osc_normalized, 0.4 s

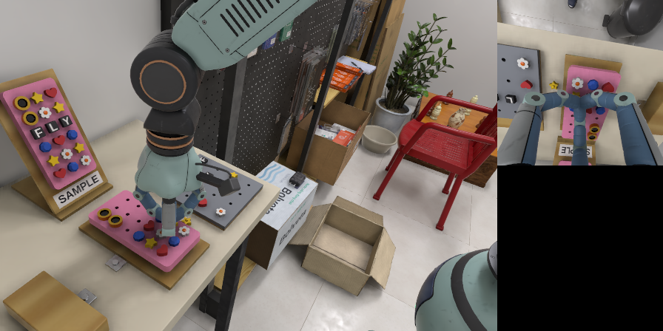R 390 341 48, -1 0 -100, 8 100 0, 0, tips 0 -7 130, 6 3 130, -6 3 130. Base. Camera 71 549 464, 52 -60 -60, -67 -73 15

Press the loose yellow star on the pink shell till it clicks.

[0.013, -0.035, -0.130, 0.001, -0.001, -0.021, 0.94, 0.000, 0.000, 0.000, 0.000, 0.000, 0.000, 0.000, 0.000, 0.000, 0.000, 0.000, 0.000]
